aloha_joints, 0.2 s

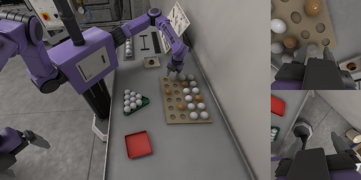R joints 166 -15 -45 96 52 -101 -13, 407 -421 1225, 0 0 -100, 0 -100 0, 94. L joints 128 74 46 111 -51 -96 -21, 451 360 952, -3 -4 -100, -99 -14 3, 52. Torso joints 753. Base. Camera 704 -244 1623, -44 41 -80, 74 67 -7
[2.233, 1.291, 0.809, 1.932, -0.897, -1.683, -0.361, 0.55, 2.891, -0.260, -0.778, 1.677, 0.911, -1.771, -0.234, 1.00, 0.753, 0.000, 0.000, 0.000]

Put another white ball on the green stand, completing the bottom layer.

[2.201, 1.344, 0.844, 1.907, -0.952, -1.712, -0.567, 0.55, 2.890, -0.260, -0.778, 1.679, 0.910, -1.767, -0.237, 1.00, 0.754, 0.000, 0.000, 0.000]
